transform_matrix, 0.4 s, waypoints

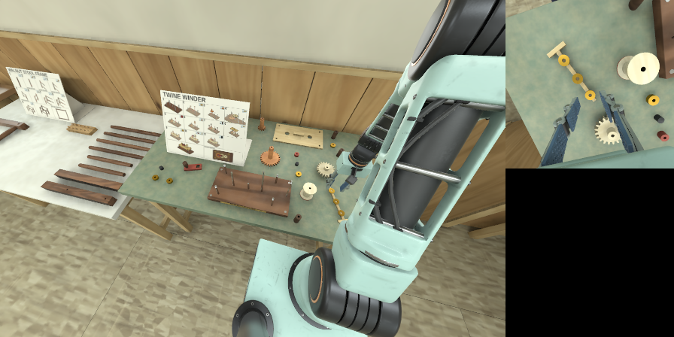R 422 -92 59, 0 0 -100, -4 100 0, 48. Base. Camera -11 155 691, 55 16 -82, 27 -96 0
matrix: -0.999 -0.042 0.001 0.422 -0.042 0.999 -0.002 -0.092 -0.001 -0.002 -1.000 0.059; gripper: 0.048
base: 0.000 0.000 0.000

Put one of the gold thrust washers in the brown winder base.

matrix: -0.999 -0.042 0.007 0.423 -0.042 0.999 0.001 -0.091 -0.007 0.000 -1.000 0.029
